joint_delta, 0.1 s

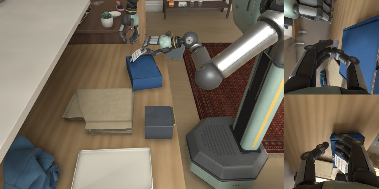R joints 113 21 -126 81 -60 19 -38, 665 -151 164, 14 2 -99, -98 -16 -14, 15, tips 0 -17 145, 23 16 147, 0 16 146, -23 16 147. L joints 55 19 -105 114 76 -65 27, 576 -44 161, 91 -27 -31, -34 -6 -94, 0, tips 0 8 144, 23 -5 146, 0 -7 146, -23 -11 146. Torso joints 726. Base. Camera 621 1012 721, -2 -77 -64, -100 3 -1

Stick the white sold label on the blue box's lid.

R500501500500500500499501t500500500i500500500m500500500r500500500 L491503504502484496517500t500498499i500500500m500502499r500500499 B500500500
